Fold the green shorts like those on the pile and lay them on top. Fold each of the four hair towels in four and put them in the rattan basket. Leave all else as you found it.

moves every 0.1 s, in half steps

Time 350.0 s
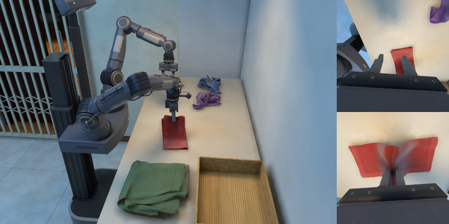C532 R505723588502600500505500400013e467635524 L496697652493597475596500473050e430615692

hold
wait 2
R500470498
R502444498500502500500
R504426498
R502430496498502500500
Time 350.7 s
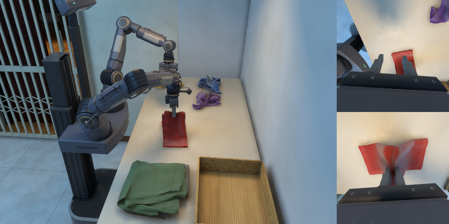C532 R506714587502600500504500400013e464631524 L496697652493597475596500473050e430615692

R502430496498502500500e484482498
R502432498500504500500
R504432498
R504430496
R502432496500502500500
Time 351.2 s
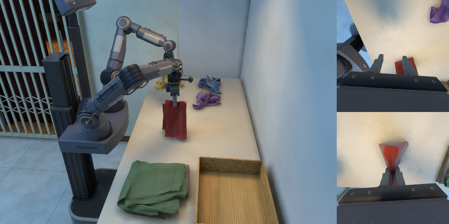C532 R507696587502600500503500400013e460626524 L496697652493597475596500473050e430615692

R502430496500504498500
R502430498
R502434498e493492507
R500458498
hold
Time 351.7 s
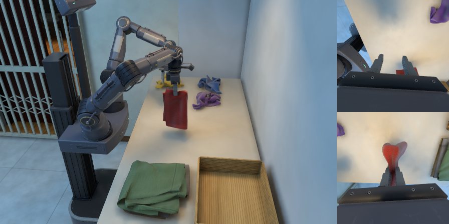C532 R508680586503600500501500400013e457623525 L496697652493597475596500473050e430615692

R498498498500502500500
hold
hold
hold
R498498498
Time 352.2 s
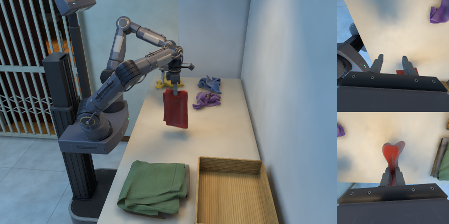C532 R508680586503600500501500400013e457623525 L496697652493597475596500473050e430615692

hold
hold
R520496496500502496500
R553494492503506492500
R580494491507506487500
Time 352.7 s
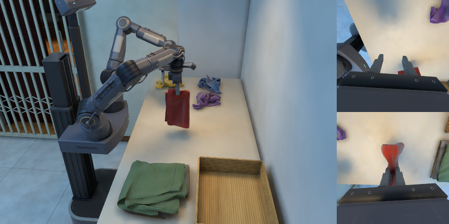C532 R513680586505600501499501400013e458624526 L496697652493597475596500473050e430615692

R587494490506506485500
R585494491506508483500
R585492491506508483500e528526515
R585492489506506483500
R587492490506506483500
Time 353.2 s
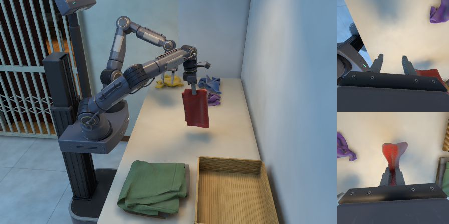C532 R536678583518598506495507400013e465630530 L496697652493597475596500473050e430615692

R587492490506508483500
R585492491506508483500
R585490489506506483500
R583490491506506483500
R566492493505506487500
